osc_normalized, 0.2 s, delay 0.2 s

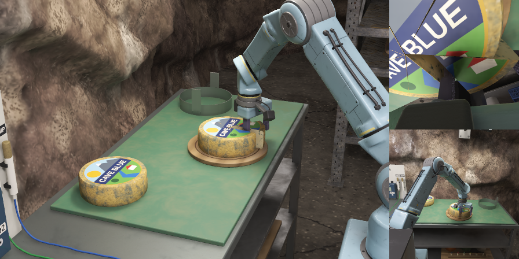R 496 -334 67, 0 1 -100, -43 -90 0, 72. Camera 100 1099 733, 33 -85 -40, -93 -36 -1

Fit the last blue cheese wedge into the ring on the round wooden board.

[-0.007, 0.012, 0.112, 0.000, 0.000, 0.000, -1.00]
